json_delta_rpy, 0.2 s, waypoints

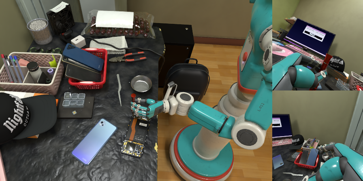R 422 -95 344, -5 79 -61, 99 10 5, 63, tips 10 -8 81, 14 69 82, 3 70 83, -8 70 80, -19 69 68. L 392 235 93, 99 -12 -2, -12 -96 -26, 6, tips 13 -25 81, 13 -42 84, 2 -40 83, -8 -39 80, -14 -26 40. Camera 300 585 632, 15 -59 -80, -96 -27 2

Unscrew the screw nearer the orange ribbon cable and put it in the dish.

{"right": {"position": {"x": 0.1, "y": 0.1, "z": 0.0}}, "left": {"position": {"x": 0.2, "y": -0.4, "z": -0.6}, "rotation": {"roll": 0.1, "pitch": 0.1, "yaw": 8.7}, "grip": 0.00, "thumb": {"thumb_x": -1.8, "thumb_y": -13.5, "thumb_z": -5.9}, "index": {"index_x": -0.3, "index_y": 10.9, "index_z": -3.3}, "middle": {"middle_x": 0.3, "middle_y": 5.4, "middle_z": -2.3}, "ring": {"ring_x": 0.1, "ring_y": 1.0, "ring_z": -0.3}, "little": {"little_x": 0.7, "little_y": -0.1, "little_z": -0.3}}}
